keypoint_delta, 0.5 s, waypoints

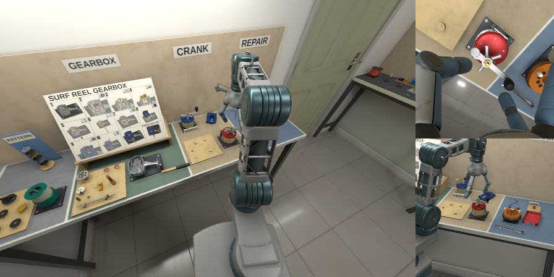R 126 479 596, 0 100 1, 97 0 24, 62, tips 0 -37 157, 124 0 138, 0 44 159, -124 0 138. Camera 667, 0 72 69, 100 0 0

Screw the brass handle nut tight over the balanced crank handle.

R487445456506501501493501498t500500500i500500501m500493499r500500500
